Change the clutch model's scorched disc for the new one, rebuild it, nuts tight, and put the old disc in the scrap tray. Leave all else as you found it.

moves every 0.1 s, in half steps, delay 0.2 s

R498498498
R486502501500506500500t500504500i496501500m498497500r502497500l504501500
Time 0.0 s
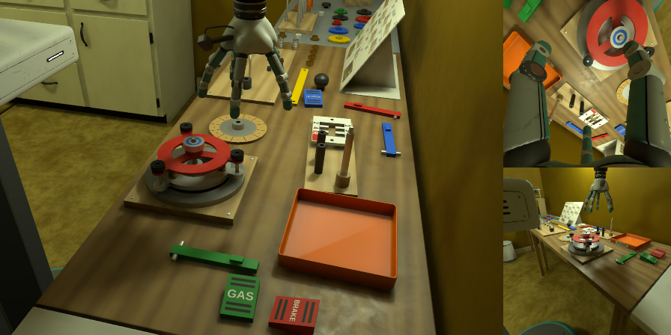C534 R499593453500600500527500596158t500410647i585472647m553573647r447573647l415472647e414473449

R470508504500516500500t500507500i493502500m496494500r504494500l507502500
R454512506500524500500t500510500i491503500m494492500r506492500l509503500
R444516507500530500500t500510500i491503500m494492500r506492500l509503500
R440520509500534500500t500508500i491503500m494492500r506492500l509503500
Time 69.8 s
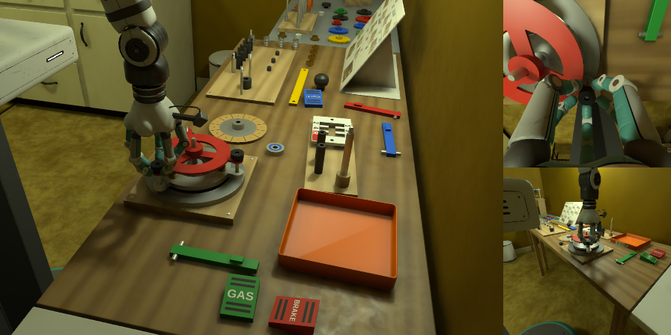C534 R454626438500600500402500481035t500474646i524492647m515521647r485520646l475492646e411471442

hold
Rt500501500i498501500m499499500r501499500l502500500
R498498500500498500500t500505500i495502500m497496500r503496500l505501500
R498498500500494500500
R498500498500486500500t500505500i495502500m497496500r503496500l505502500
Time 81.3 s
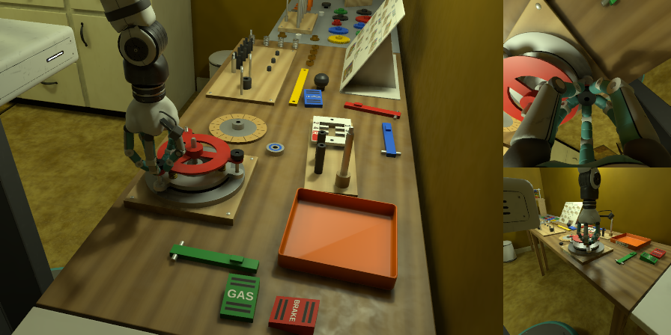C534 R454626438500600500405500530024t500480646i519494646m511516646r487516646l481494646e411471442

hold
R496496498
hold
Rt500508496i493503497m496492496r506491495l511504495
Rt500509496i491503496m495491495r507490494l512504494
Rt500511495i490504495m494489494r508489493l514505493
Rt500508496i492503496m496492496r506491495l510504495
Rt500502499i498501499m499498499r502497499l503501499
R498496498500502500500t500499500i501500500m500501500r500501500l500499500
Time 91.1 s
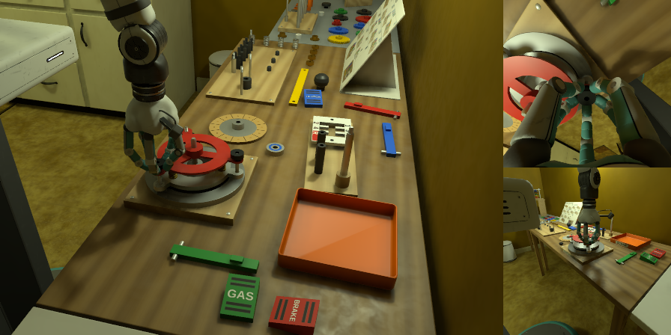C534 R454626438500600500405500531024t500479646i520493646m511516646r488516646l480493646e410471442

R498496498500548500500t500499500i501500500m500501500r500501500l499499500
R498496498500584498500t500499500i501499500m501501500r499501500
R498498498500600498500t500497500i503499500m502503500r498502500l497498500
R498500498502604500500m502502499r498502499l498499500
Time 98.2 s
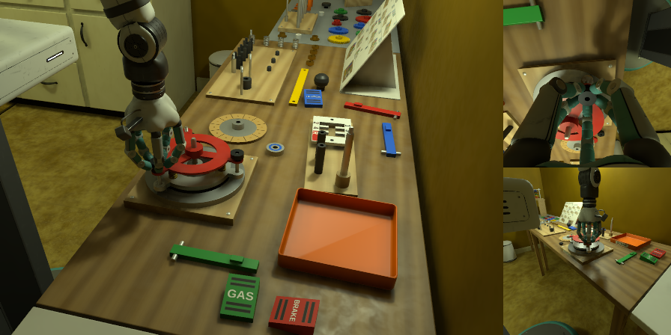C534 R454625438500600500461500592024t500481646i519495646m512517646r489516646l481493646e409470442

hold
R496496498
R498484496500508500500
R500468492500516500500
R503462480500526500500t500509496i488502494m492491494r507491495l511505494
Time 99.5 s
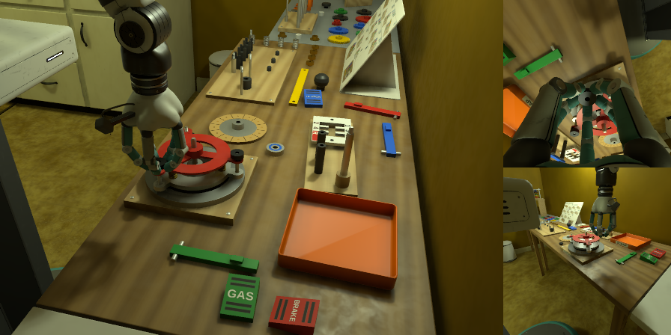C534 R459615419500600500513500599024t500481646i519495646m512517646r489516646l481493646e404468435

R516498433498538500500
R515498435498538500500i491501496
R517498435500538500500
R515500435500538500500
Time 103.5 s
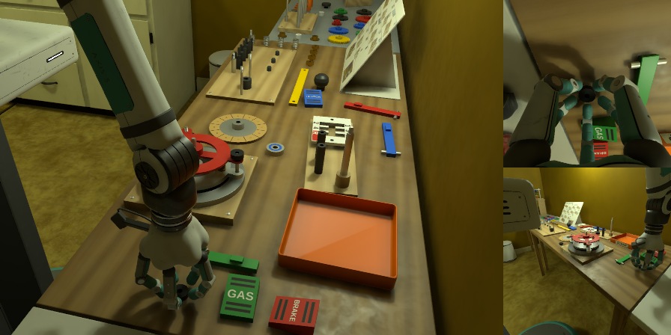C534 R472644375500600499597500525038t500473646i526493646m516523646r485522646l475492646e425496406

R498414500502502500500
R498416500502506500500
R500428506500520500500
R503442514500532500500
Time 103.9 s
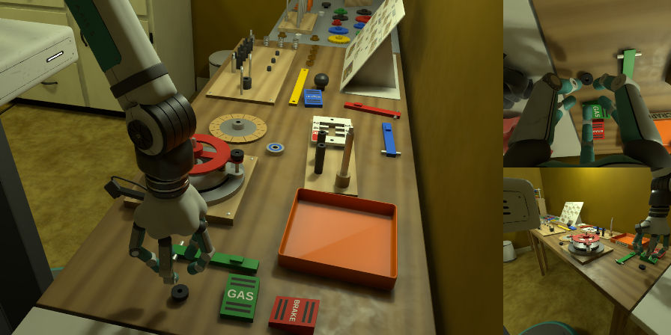C534 R472624375501600500598500521039t500473646i527492646m516523646r484523646l474491646e417485411

R505452522500536500500
R508460530500536500500
R510468538502536500500
R510476544502536500500
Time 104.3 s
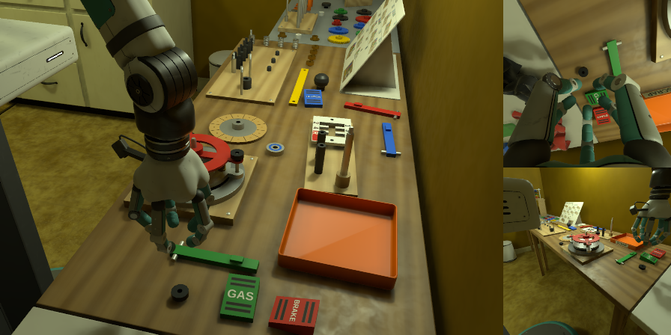C534 R473615381501600499600499494039t500473646i527492646m516523646r484523646l474491646e413479417

R513482549500536500500
R515486555500536500500
R515492559500538500500
R517494561502538500500
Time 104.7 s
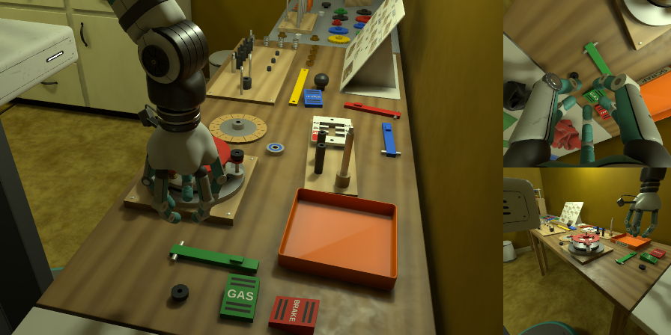C534 R476611391500600500595500470039t500473646i527492646m516523646r484523646l474491646e412476423

R518496565502536500500
R518498565500536500500
R518500565500536500500
R518500565502538500500
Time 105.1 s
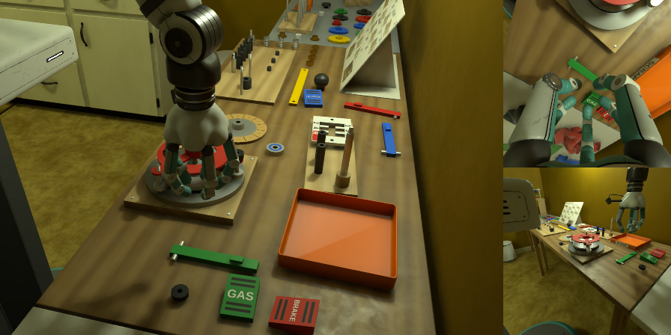C534 R481611405500600499583500444039t500473646i527492646m516523646r484523646l474491646e414475429

R518498565502538500500
R518498565500536498500
R518498565500536498500
R518498565502536500500
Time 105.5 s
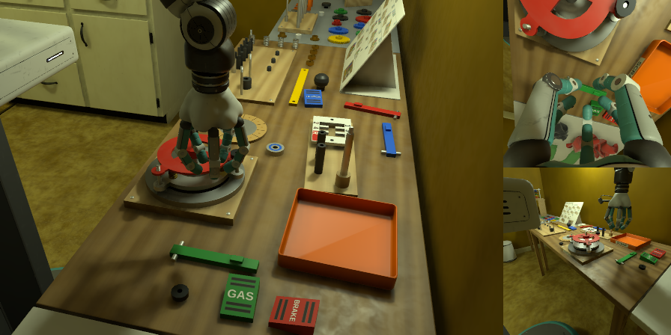C534 R485611420500600499564500423039t500473646i527492646m516523646r484523646l474491646e416475436

R517500563502536500500
R517502561500538500500
R515504559500538500500
R513508555502536498500
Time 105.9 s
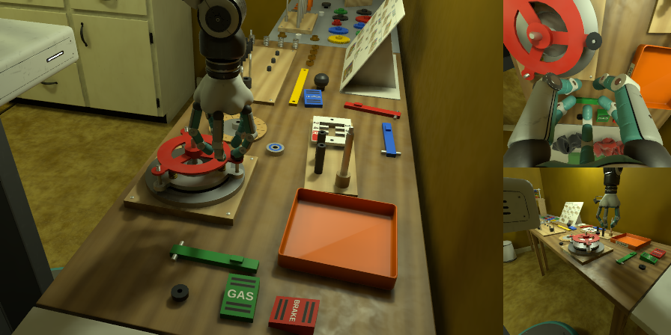C534 R489611434500600499539500408039t500473646i527492646m516523646r484523646l474491646e418476442

R513514549502536498500
R512520543502536500500
R510528536500536500500
R505536526500536500500
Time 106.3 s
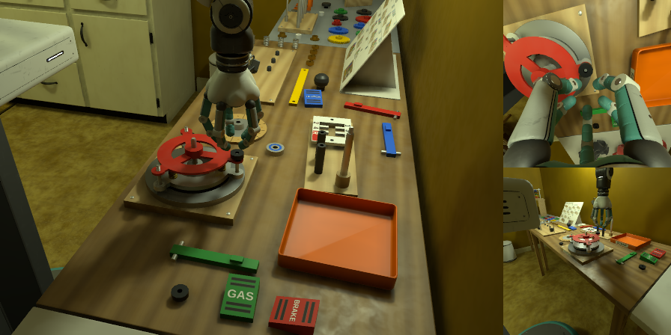C534 R493615446500600500512500401039t500473646i527492646m516523646r484523646l474491646e422479446

R503536516500528498500
R500534506502518498500
R498530500
R496524498500502500500
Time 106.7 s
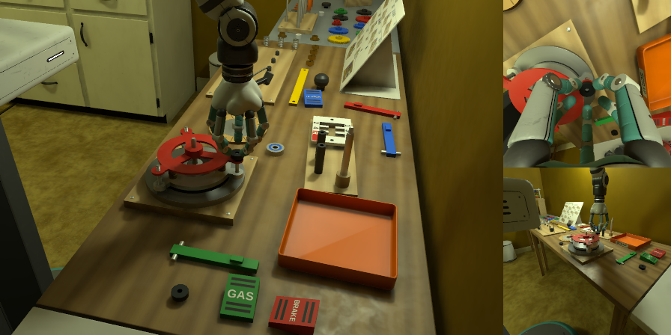C534 R494624450500600500490500400039t500473646i527492646m516523646r484523646l474491646e427483448

R496514498
R498502498
hold
hold
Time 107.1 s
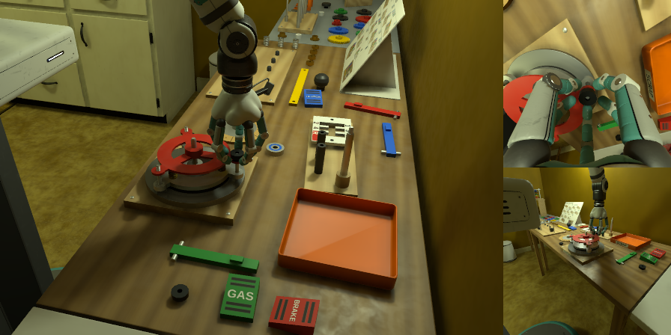C534 R494627450500600500490500400039t500473646i527492646m516523646r484523646l474491646e429485448

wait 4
R498498498
hold
hold
R498498498500498500500t500503500i497501500m499498500r501498500l503501500
Rt500506500i494502500m497495500r503495500l506502500
R498498498500496500500t500504500i491503500m498496500r505492500l504501500
R498498498500492500500t500504500i495501500m497496500r502496500l505501500
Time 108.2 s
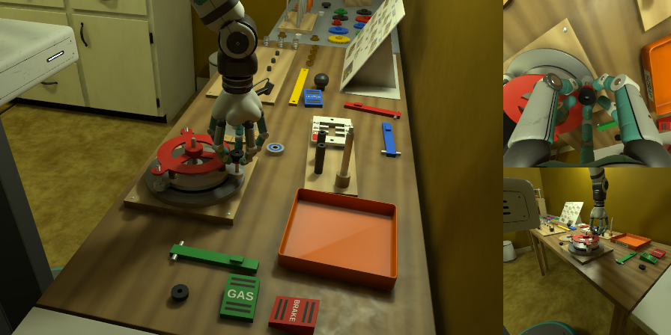C534 R494627450500600500491500400035t500476646i524492646m515521646r485521646l476492647e429485448

R498498498500482500500t500504500i495501500m497496500r503496500l504501500
R496498498500470500500t500500501i499500500l504502500
R496498498500442500500t500504497i491502495m496494496r505494496l507503496
R498498498502414500500t500511494i483504490m492488491r509488491l514506491
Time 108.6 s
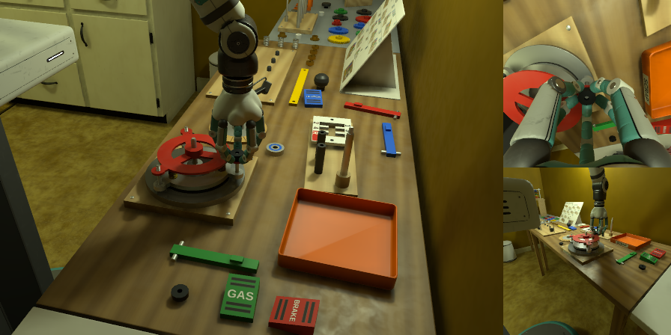C534 R494627450500600500505500400026t500478647i520494647m512517647r488516647l480492647e429485448

R498498498502402500500t500513493i478504488m490485490r511486490l517507489
R496496500500398500500t500515492i476501486m491484489r515487488l518508488
R496496498500396498500i476497488m494483491r518489489l517510489
R496496498500396500500i477496487m495483490
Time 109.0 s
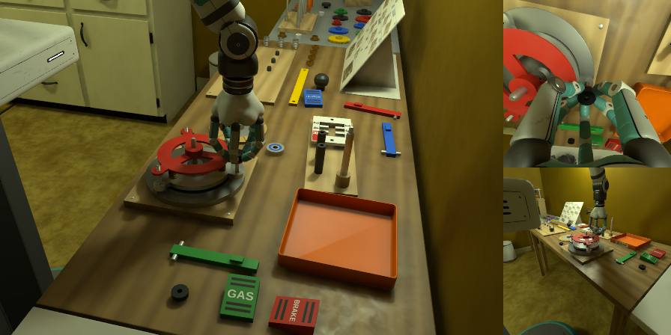C534 R494627450500600500568500427023t500480646i519500646m508516645r485512645l482492645e429486448

R496496498500398500500i476498487m492484490l518507489
R496496498500398500500
R496496498500398500500m488486489r513486489l518503489
R496496498500398500500
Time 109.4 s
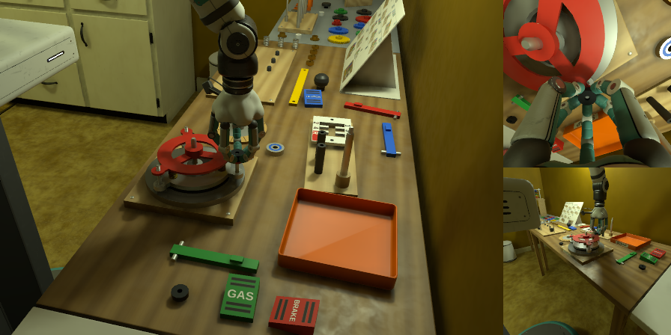C534 R494627450500600500600500506022t500480646i520496646m513514645r490515645l482496645e429485448

R496496498500398500500
R494496498498398500500
R494496498498398500500
R494496496500400500500i475499486l518502490
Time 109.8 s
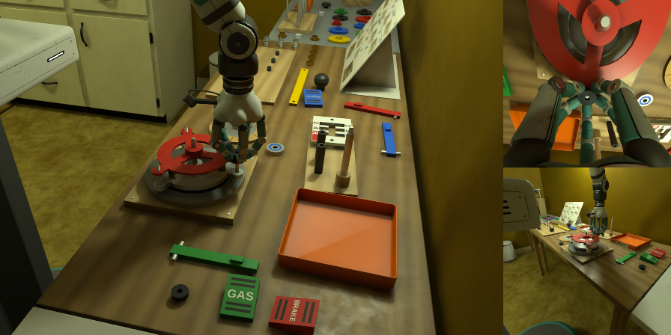C534 R494627450500600500567500575022t500480646i520496646m512515645r489515645l482495645e429485448

R496496496500400500500
R496496496500398500500
R496496496500398500500
R496496496500398498500
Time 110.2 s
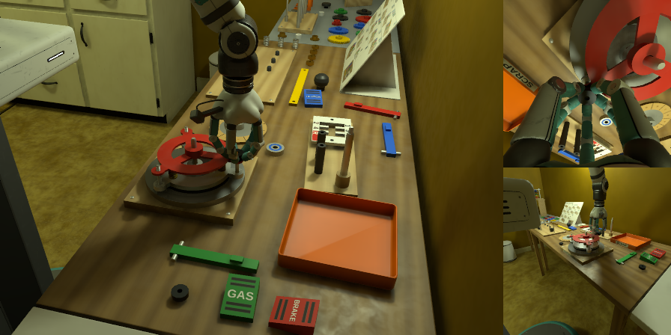C534 R494627450500600500505500600022t500480646i520496646m512515645r489514645l482495645e429485448

R496496496500398498500m489487490r515487489l519502489
R496496494500398500500
R498496494500398500500
R498496496500400500500i475498485l519501489
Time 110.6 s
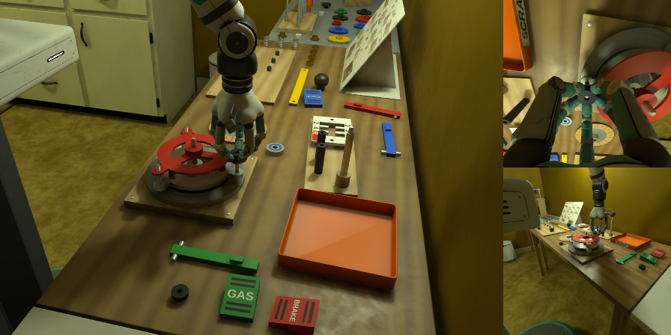C534 R494627450500600500434500575022t500480646i519496646m511515645r489514645l482495645e429485448

R498496496500404498500
R498496496500438498500
R500496496500478500500
R500496496500496500500
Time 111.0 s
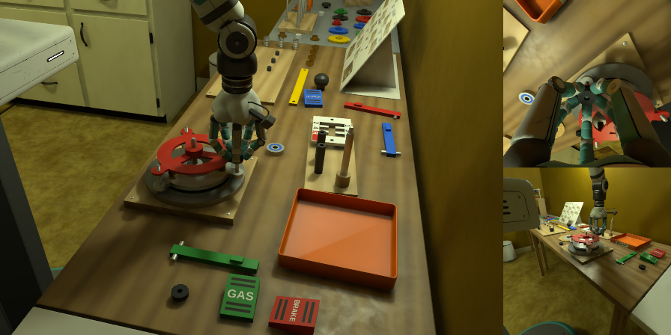C534 R494627450500600500402500520022t500480646i519495646m511514645r489514645l482494645e429485448

hold
Rt500512493i479501488m491490493r511490492l516501492
Rt500505497i492499496m496496497r505496497l506500497
R500496496500502500500t500499500i500499500m501500500r500501500l499500500
R500496496500506500500
R500496496500514498500i500499500m500501500r500501500
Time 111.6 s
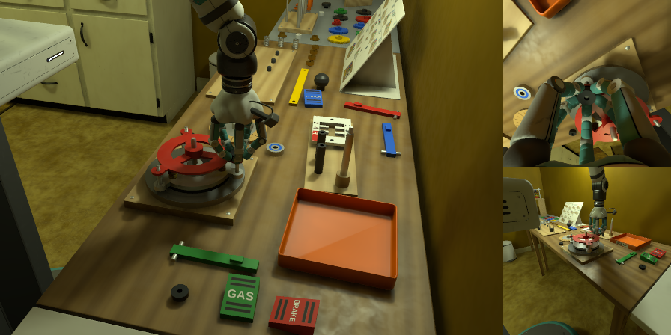C534 R494627450500600500402500518024t500479646i520495646m512515645r488515646l480494646e429485448

R500496496500546498500t500499500i501499500m500501500l500499500
R498498498500582500500t500497500i503499500m501502500r500501500l499498500
R498498498500600500500m502502499r499501499l499497499
R498498498500604500500t500499500m501502499
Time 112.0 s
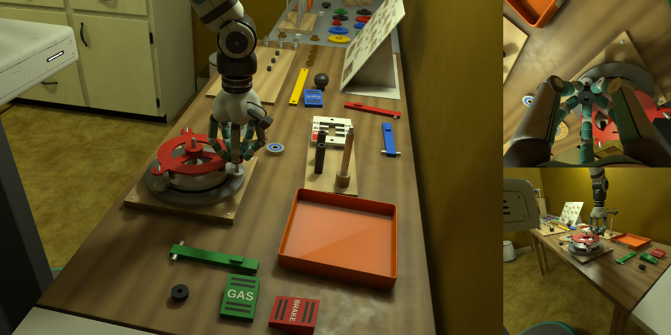C534 R494626450500600500414500550028t500477646i521494646m513517646r487517646l478494646e429485448

R498498500500604500500m501501500
R498498500500604500500r499499499l499500500
R498498498500604500500i501499500r499501500
R498498498500604500500t500499500i502499500m500501501r499502501l499500501
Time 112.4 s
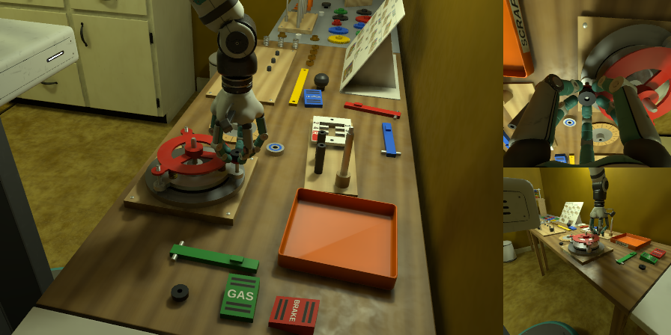C534 R494626450500600500485500599031t500476646i523494646m515519645r486518645l477492645e429485448

R498498498500604500500
R498498498500604500500i501499500
R498498500500604500500t500499500m501501500r499501500l499500500
R498498500500604500500i500499500m501501500r499501500l499500500
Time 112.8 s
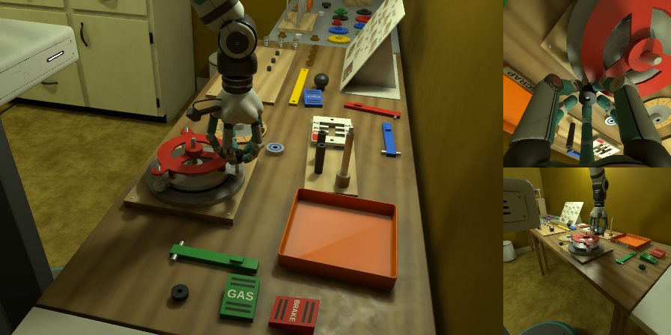C534 R494626450500600500560500580034t500475646i525493646m515520646r485520646l476492646e429485448

R498498498500604500500
R498498498502604500500
R498498498502604498500m500501500r500501500
R498498498500604500500
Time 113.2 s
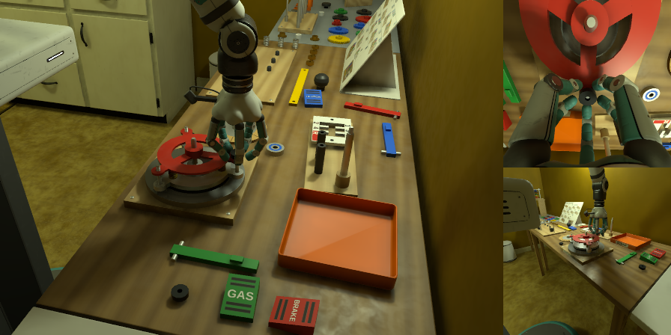C534 R494627450500600500597500522036t500474646i525492646m515520646r484521646l475492646e429485448

R496496498500602500500
R498498500500602500500
R498498500500604500500
R498498498500604500500
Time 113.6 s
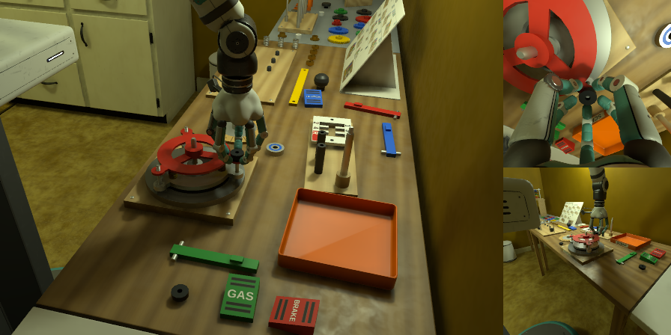C534 R494626450500600500584500446036t500474646i525492646m515521646r484521646l475492646e429485448

R498498498500604500500
R498498498500604500500
R498498498500604498500
R498498498500604498500
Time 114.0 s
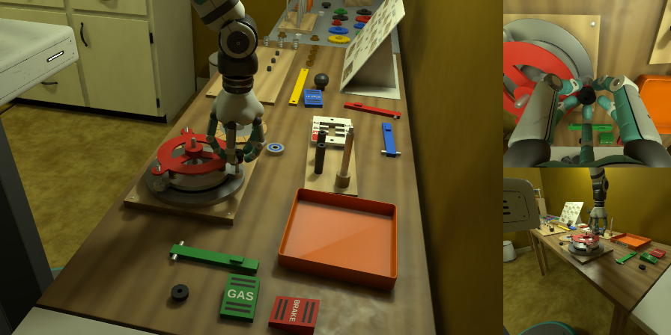C534 R494626450499600500521500402036t500474646i525492646m515521646r484521646l475492646e429485448

R496498500500604500500
R496498500500604500500
R498498498500602500500
R498498498500602500500
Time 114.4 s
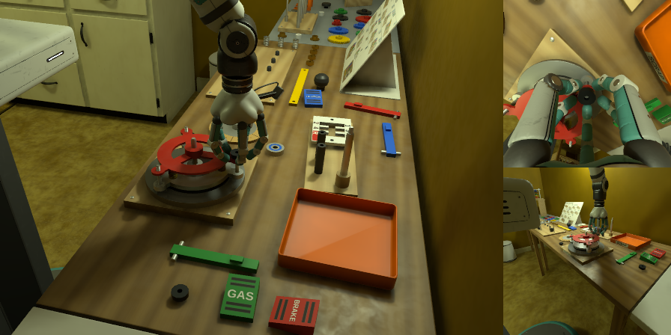C534 R494627450500600500444500417036t500474646i525492646m515521646r484521646l475492646e429485448

R498498498500604500500
R498498500500580498500
R498498498500538498500
hold
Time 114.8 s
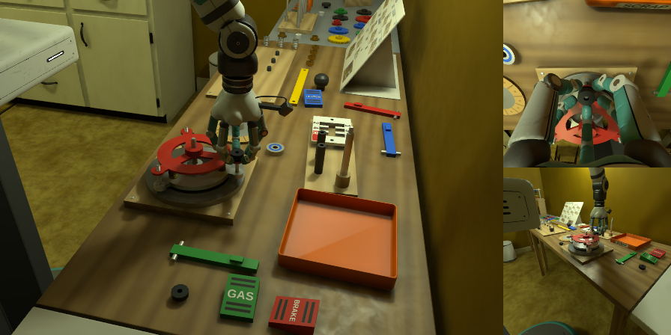C534 R494627450500600500403500477036t500474646i525492646m515521646r484521646l475492646e429485448

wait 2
Rt500502500i497501500m499498500r501498500l503501500
R498498500500498500500t500504500i496501500m498497500r502497500l504501500
R498498500500494500500i495501500r502497500l504501500
R498498498500486500500t500504500i495501500m498497500r503497500l504501500
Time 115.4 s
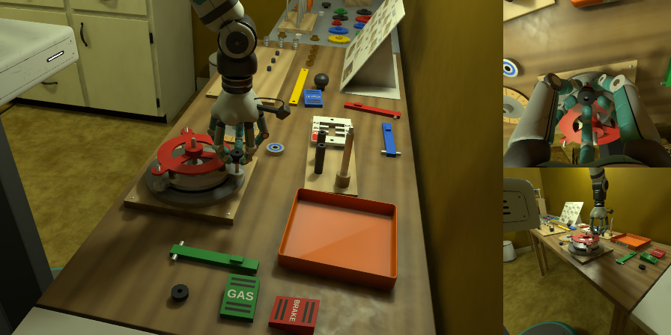C534 R494627450500600500403500477033t500476646i523493647m515520646r485520646l477493646e429485448

R498496498500452500500t500504500i496501500m498497500r503497500l504501500
R496496498500416500500t500499500i497501500m498497500r503497500l500501500
R496498498500400500500t500501499i497501498m499499499r501498499l503502498
R496498498500396500500t500505497i492503495m496495496r504494496l509505495
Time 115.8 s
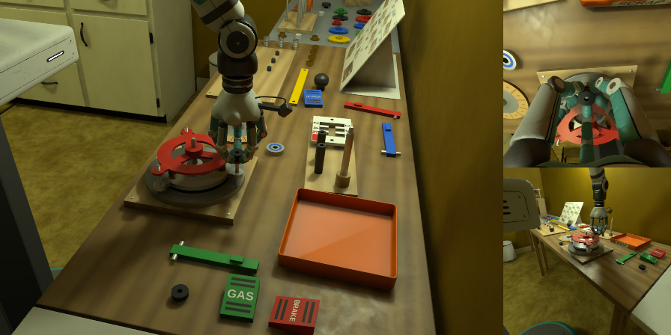C534 R494626450500600500417500444027t500479647i519494647m513517646r488517647l479492647e428485448

R498498498500396500500t500510496i486504492m493490494r507490493l514506493
R498498498500396500500t500510495i484504491m492489493r509489492l516506491
R498496498500396500500m493490494r508490493l515505492
R496496498500396500500
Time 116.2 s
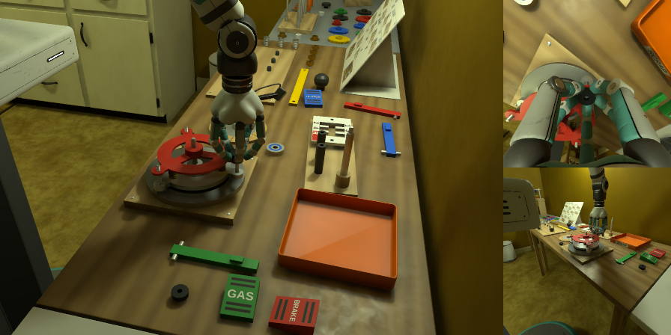C534 R494627450500600500481500402023t500480646i519495646m511515645r488515645l480493646e429485448

R496496498500396500500
R496496498500396500500i484503492
R496496498500396500500
R496496498500396500500
